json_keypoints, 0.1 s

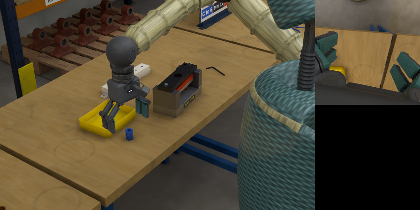R 467 268 210, 0 0 -100, 0 100 0, 112. Base. Camera -605 1041 1051, 66 -55 -51, -65 -76 -3
{"arm": {"points": [467.0, 267.8, 329.9, 467.0, 201.9, 209.9, 467.1, 333.8, 209.9]}, "base": [0.0, 0.0, 0.000]}

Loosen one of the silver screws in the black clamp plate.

{"arm": {"points": [468.6, 264.0, 336.8, 468.0, 198.1, 216.7, 469.2, 330.1, 216.8]}, "base": [0.1, 0.0, 0.000]}
